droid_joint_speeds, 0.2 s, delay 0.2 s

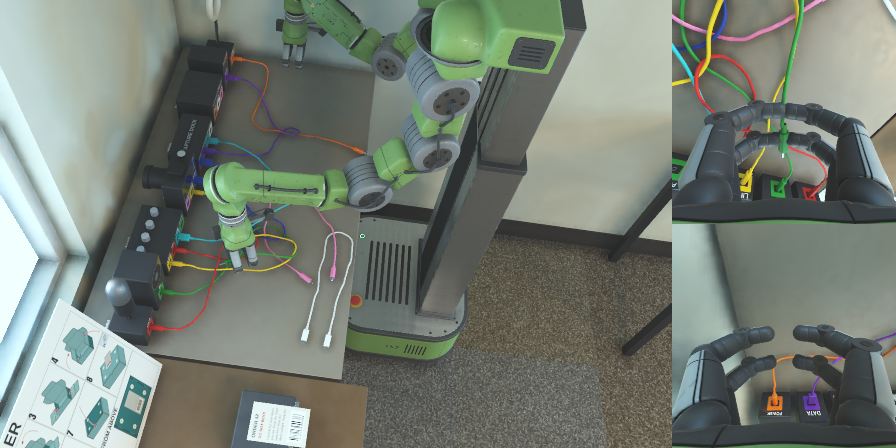R joints 18 -5 23 100 108 162 -1, 423 -310 74, 0 0 -100, 0 100 0, 18, tips 18 -17 131, 18 17 131, -18 17 131, -18 -17 131. L joints 19 -4 37 76 113 145 39, 446 363 59, -9 12 -99, -49 86 14, 0, tips 18 5 129, 18 -4 129, -18 -10 128, -18 10 128. Torso joints 705. Base. Camera 240 1101 1337, 0 -57 -82, -99 -11 8

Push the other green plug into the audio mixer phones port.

[0.00, 0.00, 0.00, 0.00, 0.00, 0.00, 0.00, 0.86, 0.000, 0.000, 0.000, 0.000, 0.000, 0.000, 0.000, 0.000, 0.000, 0.000, 0.000, 0.000, -0.52, 0.37, -0.25, -0.27, 0.07, -0.41, -0.06, 1.00, 0.000, 0.000, 0.000, 0.000, 0.000, 0.000, 0.000, 0.000, 0.000, 0.000, 0.000, 0.000, 0.000, 0.000, 0.000, 0.00]
